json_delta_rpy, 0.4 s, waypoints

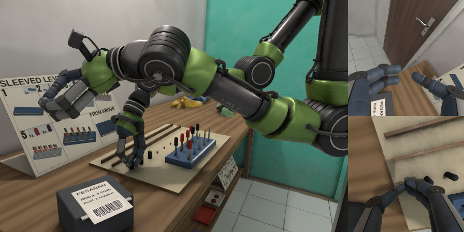R 517 220 39, 0 0 -100, -14 -99 0, 1, tips 0 -9 145, 12 9 146, -12 10 147. L 509 475 262, 65 57 -51, 75 -58 32, 20, tips 0 19 130, 12 -18 131, -12 -18 130. Base. Camera 109 739 364, 44 -86 -27, -88 -47 4

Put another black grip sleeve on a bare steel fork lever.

{"right": {"position": {"x": -8.6, "y": -14.8, "z": 28.9}, "grip": 0.00, "thumb": {"thumb_x": 0.0, "thumb_y": 4.4, "thumb_z": -1.7}, "index": {"index_x": 0.0, "index_y": -2.3, "index_z": -0.9}, "middle": {"middle_x": 0.0, "middle_y": -5.9, "middle_z": -2.4}}, "left": {"position": {"x": -0.1, "y": -0.1, "z": 0.1}, "grip": 0.16, "thumb": {"thumb_x": 0.0, "thumb_y": -0.1, "thumb_z": 0.1}, "index": {"index_x": 0.0, "index_y": -0.4, "index_z": 0.0}, "middle": {"middle_x": 0.0, "middle_y": -0.1, "middle_z": -0.1}}, "base": {"forward": 0.2, "left": -0.1, "turn_left": 0.0}}
